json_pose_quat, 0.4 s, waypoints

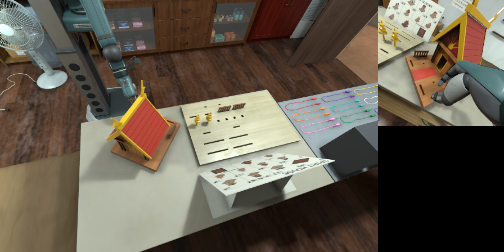R 289 -601 916, 25 0 -97, 0 -100 0, 11, tips 15 28 124, 15 66 125, 6 43 74. Base. Camera 352 -1205 1588, 19 51 -84, 97 -24 8
{"arm": {"position": [0.289, -0.601, 0.916], "rotation": [0.000, -0.992, 0.001, -0.127], "gripper": 0.011, "thumb": [0.015, 0.028, 0.124], "index": [0.015, 0.066, 0.125], "middle": [0.006, 0.043, 0.074]}, "base": [0.000, 0.000, 0.000]}

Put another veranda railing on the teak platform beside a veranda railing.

{"base": [0.009, 0.000, -0.001]}
